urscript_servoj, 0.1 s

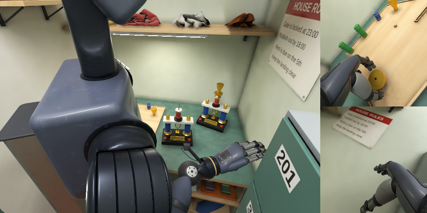R joints -11 13 -38 128 -70 -45 63, 469 -83 1138, 84 -2 -54, 54 -2 84, 96, tips 15 -12 123, 21 106 124, 4 106 125, -13 107 122, -28 104 102. L joints -46 16 70 66 86 -47 -62, -46 676 843, 0 0 -100, -76 -65 0, 65, tips 15 -7 124, 23 -87 125, 7 -87 125, -10 -40 66, -22 -39 59. Torso joints 878. Base. Camera 78 -360 1602, 24 80 -55, 96 -29 -1
servoj([-0.1858, 0.2212, -0.6670, 2.2404, -1.2214, -0.7838, 1.0994]) # right
rq_move(0) # right
set_thumb([0.015, -0.012, 0.123]) # right
set_index([0.021, 0.106, 0.124]) # right
set_middle([0.004, 0.106, 0.125]) # right
set_ring([-0.013, 0.107, 0.122]) # right
set_little([-0.028, 0.104, 0.102]) # right
servoj([-0.7951, 0.2712, 1.2296, 1.1462, 1.4978, -0.8274, -1.0832]) # left
rq_move(83) # left
set_thumb([0.015, -0.007, 0.124]) # left
set_index([0.023, -0.087, 0.125]) # left
set_middle([0.007, -0.087, 0.125]) # left
set_ring([-0.010, -0.040, 0.066]) # left
set_little([-0.022, -0.039, 0.059]) # left
set_torso([0.878])
set_base([0.000, 0.000, 0.0000])

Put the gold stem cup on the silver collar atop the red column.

servoj([-0.7833, 0.2758, 1.2274, 1.1247, 1.4995, -0.8225, -1.1011]) # left
rq_move(82) # left
set_little([-0.021, -0.039, 0.059]) # left
set_base([0.000, 0.000, 0.0002])
